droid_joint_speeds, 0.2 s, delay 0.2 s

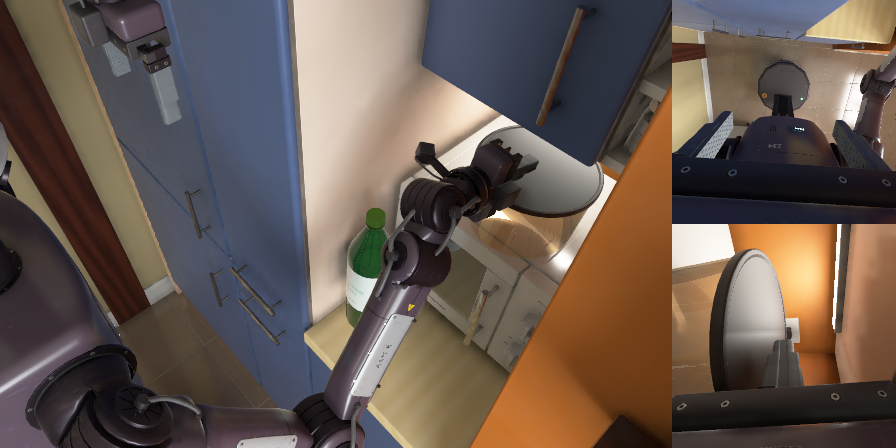R joints 45 18 -8 97 -11 -60 -63, 744 -266 439, 98 -8 -19, 19 -2 98, 0. L joints 170 16 -124 79 46 115 -82, 307 23 634, 0 0 -100, 0 -100 0, 110. Torso joints 832. Camera 117 -536 1040, 42 48 -77, 75 -66 0

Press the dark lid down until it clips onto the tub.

[0.00, 0.00, 0.00, 0.00, 0.00, 0.00, 0.00, 1.00, 0.00, 0.00, 0.00, 0.00, 0.00, 0.00, 0.00, 0.00, 0.000]
